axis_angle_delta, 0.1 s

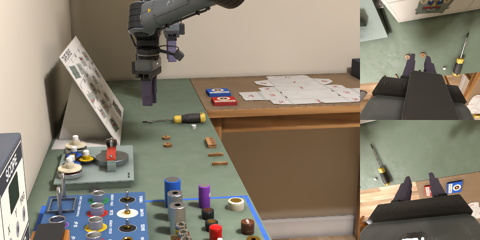R 144 -229 182, 0 0 -100, 1 -100 0, 46. L 233 140 121, 0 0 -100, -33 -94 0, 27. Base. Camera 267 1793 526, -7 -96 -27, -100 8 -2

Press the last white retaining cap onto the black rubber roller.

right position: 0.0 0.0 0.0
left position: -4.0 -3.0 -0.3; rotation: -0.77 0.07 -0.63 0.1
